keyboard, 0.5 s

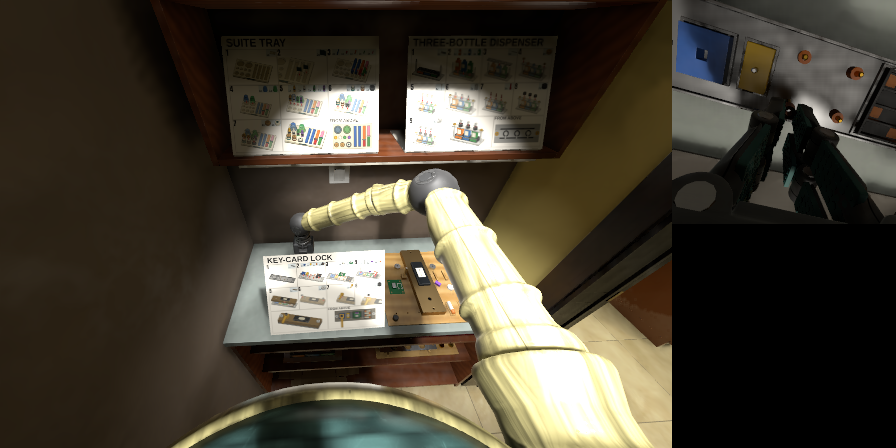R -132 784 644, 0 100 0, 100 0 5, 11. Base. Camera 844, 0 65 76, 100 0 0

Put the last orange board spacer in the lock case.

> d2 s1 x5
